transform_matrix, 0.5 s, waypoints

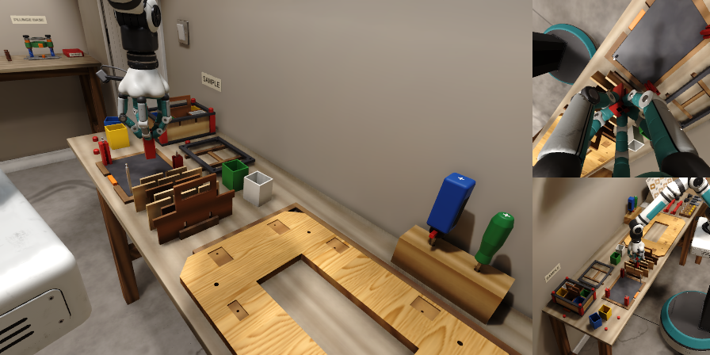R 476 326 183, -4 0 -100, 93 -37 -4, 16, tips 0 -19 146, 14 -4 146, 7 12 145, -7 12 145, -16 -5 145. Base. Camera 118 -327 484, 68 54 -51, 65 -76 7
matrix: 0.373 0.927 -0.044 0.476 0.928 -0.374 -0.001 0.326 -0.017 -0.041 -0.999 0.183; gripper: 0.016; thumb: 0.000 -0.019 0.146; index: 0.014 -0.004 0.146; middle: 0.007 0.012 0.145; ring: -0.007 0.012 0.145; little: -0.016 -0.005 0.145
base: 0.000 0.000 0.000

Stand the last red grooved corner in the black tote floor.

matrix: 0.156 0.986 -0.058 0.431 0.988 -0.157 0.001 0.368 -0.008 -0.057 -0.998 0.172; gripper: 0.001; thumb: 0.000 0.007 0.128; index: -0.016 -0.001 0.125; middle: 0.006 -0.009 0.134; ring: -0.006 -0.013 0.131; little: 0.015 0.003 0.121
